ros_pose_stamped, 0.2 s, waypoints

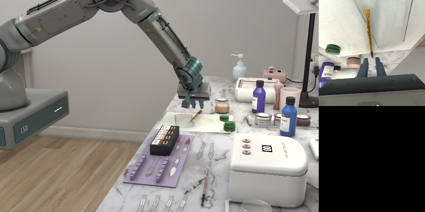R 603 388 46, 5 68 -73, -100 6 -2, 19. Base. Camera 783 -959 440, -23 93 -28, 97 23 -1
pose: {position: {x: 0.6029, y: 0.3879, z: 0.0464}, orientation: {x: -0.640, y: 0.675, z: 0.246, w: 0.273}}
gripper: {position: 0.0192}
base: {forward: 0.0000, left: 0.0000, turn_left: 0.000}

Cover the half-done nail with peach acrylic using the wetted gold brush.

pose: {position: {x: 0.6025, y: 0.3910, z: 0.0422}, orientation: {x: -0.637, y: 0.678, z: 0.245, w: 0.274}}
